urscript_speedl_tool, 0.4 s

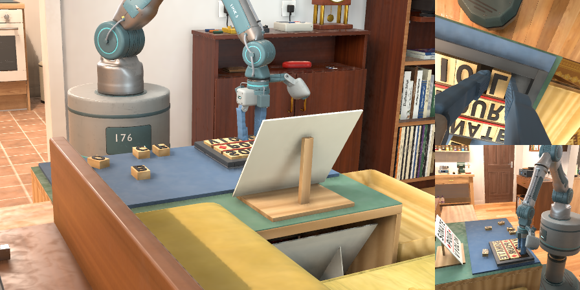R 125 477 1754, 1 100 0, 90 0 44, 33. Base. Camera 515, 1 28 96, 100 -2 0

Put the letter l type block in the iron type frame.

speedl(in_tool([0.000, -0.001, 0.001, 0.00, 0.00, 0.00]), a=5)
rq_move(120)
set_base([0.000, 0.000, 0.000])
